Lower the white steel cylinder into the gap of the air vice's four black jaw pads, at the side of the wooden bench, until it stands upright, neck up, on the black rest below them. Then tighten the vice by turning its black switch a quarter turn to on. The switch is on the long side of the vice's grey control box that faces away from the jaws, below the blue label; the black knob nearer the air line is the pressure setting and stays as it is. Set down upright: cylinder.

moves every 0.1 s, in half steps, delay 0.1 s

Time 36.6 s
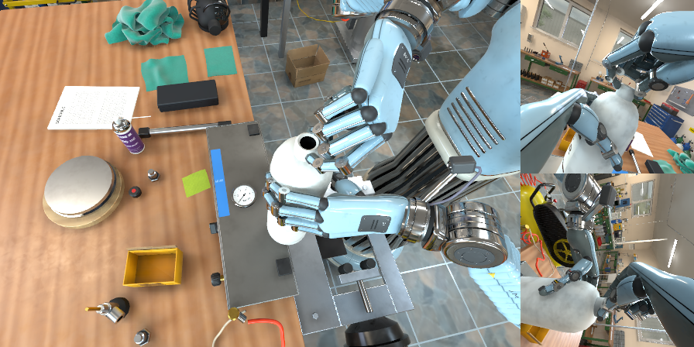C563 R526577302431572505492500400004t518567627i516608627m507567577r491564558l478563550e556580400 L525599302470543585595510529096t514464628i523351626m505352627r488352622l473359606e635622245

R563506497500508485500 L565494496499510504500
R562508499501508486500 L565496496499510504500
R560512499501506488500 L563500497499510504500
R555518501500506490500 L556504499499510504500
R549524504500506490500t496520495i505472492m501499496 L551510500499510504500
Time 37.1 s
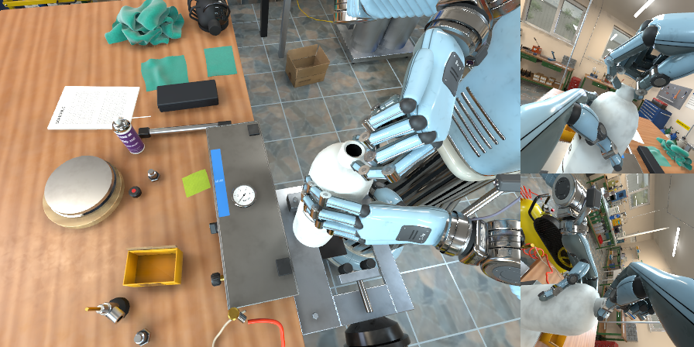C563 R542580300441580509484499401004t518567627i516608627m507567577r491564558l478563550e556580395 L542603301476543587597509522096t514464628i523351626m505352627r488352622l473359606e652619239

R545530503500506490500 L545516501499508506500
R542534504500506490500 L543518500499508506500e552476490
R542534504500506492500 L543518502499508504500e550470488
R540534506500506492500e507534487 L543518502499506504500e548468489
R539532508500504490500e507534487 L545518503499506506500e546468491
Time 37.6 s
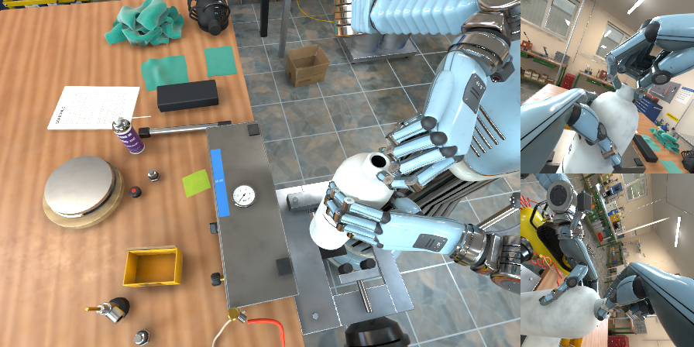C563 R555588301448585511478499402003t517568627i516608628m507567577r491564558l478563550e557585391 L554611301483543589598509515096t514464628i523351626m504352627r488352622l473359606e667615238

R539530508500504490500e506524491 L542516504e541468492
R537528509500504492500 L542512506499504504500e537466493
R539524510502502492500 L541506508e534466494
R538522512502502492500 L543506509499504504500
R536520511500502492500 L541504508
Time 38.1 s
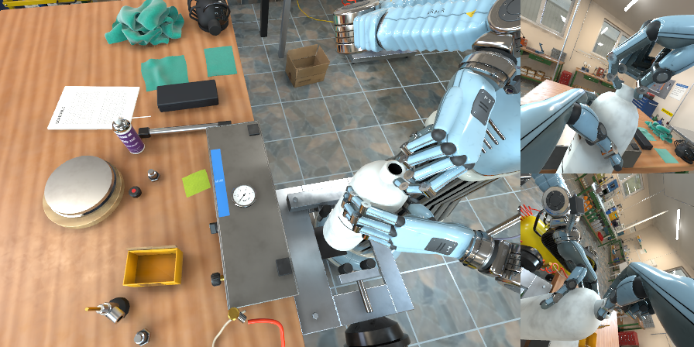C563 R566596302455589511475499403002t517569627i516608627m507567577r491564558l478563550e559592388 L565619302486543589599509511096t514464628i523351626m504352628r488352622l473359606e679608237

R532518512500502492500 L537502509
R528516511502500492500 L531498508
R522512510501500494500 L525496508499502506500
R516510508e497500505 L519494507
R509508504503500497500e494492507 L512490503
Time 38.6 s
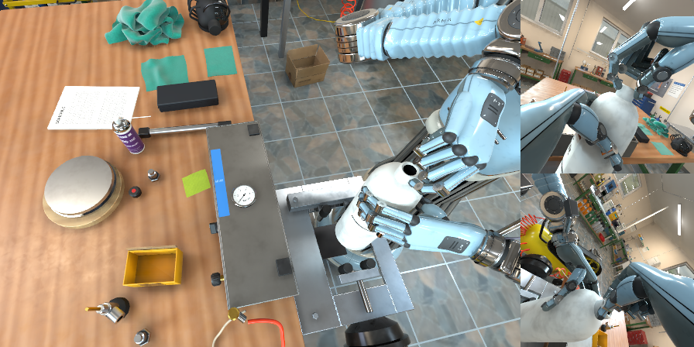C563 R575600304461592509474499404002t517569627i516608627m507567577r491564558l478563550e560596386 L575624304487543589599509510096t514464628i523351626m504352628r488352622l473359606e685600235

R503504505e497496503 L506488501
Re500500502
hold
L501484502
hold
